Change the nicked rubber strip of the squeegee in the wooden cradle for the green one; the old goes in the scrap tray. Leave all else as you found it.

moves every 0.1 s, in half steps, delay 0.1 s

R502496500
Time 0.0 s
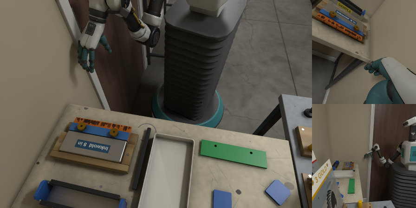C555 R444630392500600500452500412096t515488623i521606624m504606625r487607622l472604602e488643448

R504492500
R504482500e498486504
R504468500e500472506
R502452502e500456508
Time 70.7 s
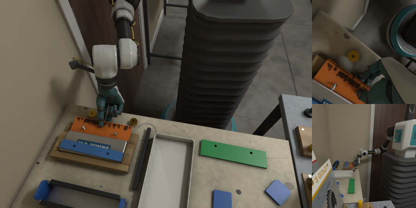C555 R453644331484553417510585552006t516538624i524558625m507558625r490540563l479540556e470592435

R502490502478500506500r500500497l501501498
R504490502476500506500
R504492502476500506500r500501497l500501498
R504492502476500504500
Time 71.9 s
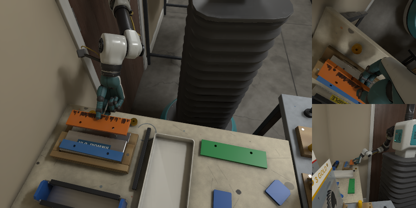C555 R453633332478526406506596525004t516537624i524557624m507556624r490542556l478542551e464582447

R510462492528556480500
R512464490532558479500
R512464490532560479500
R510464490532558479500
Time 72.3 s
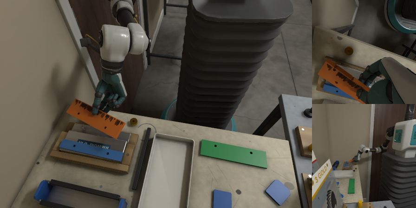C555 R453626332454546424528589536004t516537624i524557624m507556624r490542556l478542551e469591435

R508468492528552480500
R506472492524544484500
R506484496516526490500
hold
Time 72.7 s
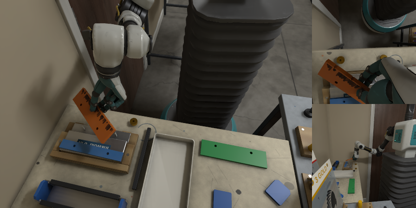C555 R454621331439565454552576538004t516537624i524557624m507556624r490542556l478542551e478598414

R502496502500502500500
R502496502
hold
R510498484500512496500
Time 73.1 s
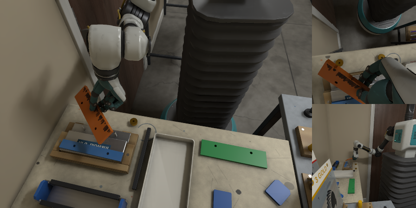C555 R454621331438567458555574538004t516537624i524557624m507556624r490542556l478542551e479598411

R521498460498528490500
R535498435496544484500
R549498419496554482500
R563498413498554482500
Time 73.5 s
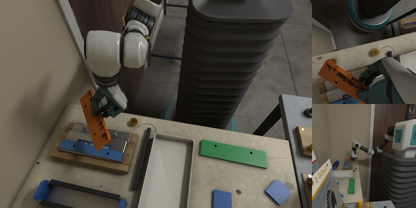C555 R457621325437570468565571527004t516537624i524557624m507556624r490542556l478542551e486600400

R575496413500548482500
R585496417500542484500
R591498423502536486500m499490496r500501500
R595502432504530488500
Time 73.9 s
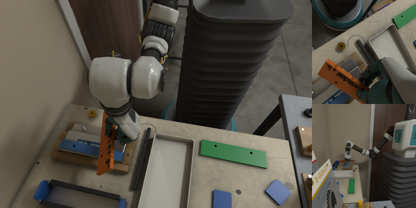C555 R470622309438578490578562502004t516537624i524557624m507556624r490542556l478542551e502596379

R597504436504524490500
R599506442504520492500
R599506446504518494500
R587506453504514496500
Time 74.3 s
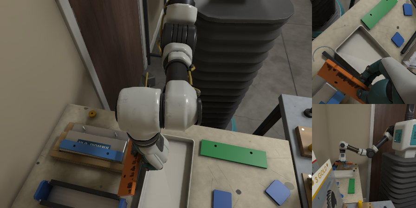C555 R489624296444582504582556490004t516537624i524557624m507557625r490543556l478542551e516588366

R567504465504510498500
R540502481502506498500
R520498492
R506496500
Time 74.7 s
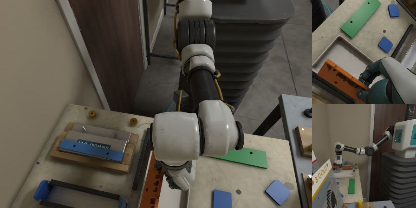C555 R503625289446583511582555485004t516537624i524557624m507557625r490543556l478542551e525581359

hold
hold
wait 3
R502494504
hold
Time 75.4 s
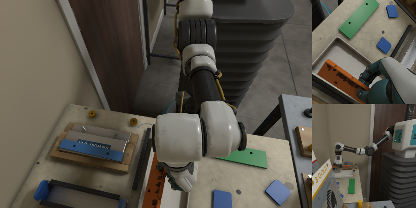C555 R503625288446584511582555485004t516537624i524557624m507557625r490543556l478542551e525581359

hold
hold
R502526502500502500500
R502554502500504500500
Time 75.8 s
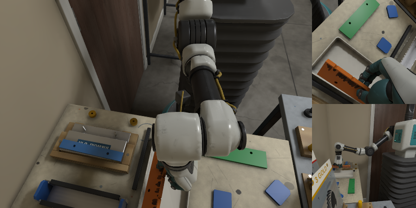C555 R503625288446584511582555485004t516537624i524557624m507557625r490543556l478542551e525581359

R500568504500504500500
R500558504498504500500
R502546504
R504534502
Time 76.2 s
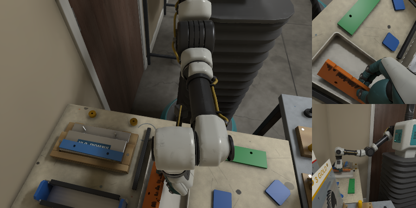C555 R503638289447584512582555482004t516537624i524557624m507557625r490543556l478542551e524583360

R504518502
hold
Rt501526488i498491497
hold
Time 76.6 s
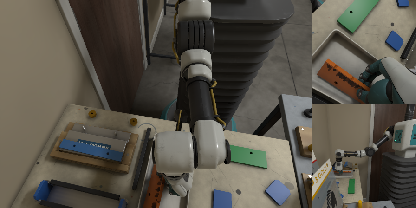C555 R503642289447584512582554482004t516537624i524557624m507557625r490543556l478542551e524583360

hold
Rt501514495i499495498m499494497
Rt501500500i500500499m500499500
Rt500498500i500502500m500502500
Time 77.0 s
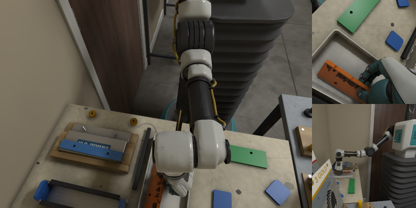C555 R503642289447584512582554482005t515537624i524557624m507557625r490543556l478542551e525583360

Rt500496500i500504500m500504500
Rt500490500i501511501m500511500r500499502l500499501
Rt500478500i500523501m500523500r500500504l501498505
Rt500473500i500527501m500526500r500499504l500499504
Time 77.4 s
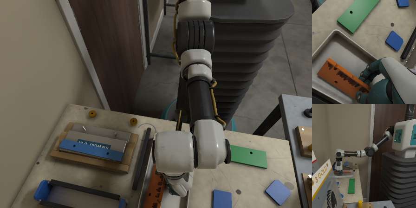C555 R503642289447584512582554482022t516529624i525566625m507565625r490543557l478541551e525583360

Ri499520500m499521499r500497504l501498504
Rt499490500m499513499r500498504l500499504
Ri499502500m499505500r500499505l500499504
Ri500499500m500499500
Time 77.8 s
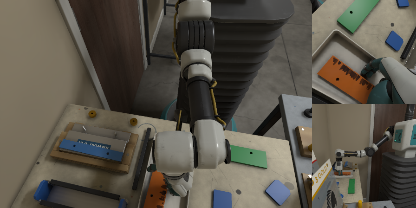C555 R503642289447584512582554482070t515506624i524590625m506591625r490540563l479539557e525583360

hold
Ri500499500m500497500r500500501l501500501
hold
hold
R504480502498500494500t501503500i500499500m500499500
